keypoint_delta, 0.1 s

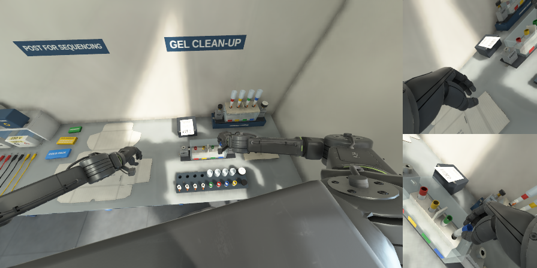R 108 628 357, -4 100 3, -27 -4 96, 10, tips 13 28 105, 20 50 105, 5 50 105, -8 36 48, -18 34 44. L -277 551 230, 0 100 0, -6 0 -100, 12, tips 12 -27 105, 20 -52 105, 6 -51 105, -8 -34 55, -18 -33 50. Base. Head -14 56. Camera 1531, 0 83 56, 100 0 0

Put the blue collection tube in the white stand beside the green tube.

R499501501499500507504502488t501506498i499496499m500498499r500499500l500500500 L500500500500500495500500504t500500500i500499500m500499500r500500499l500500500
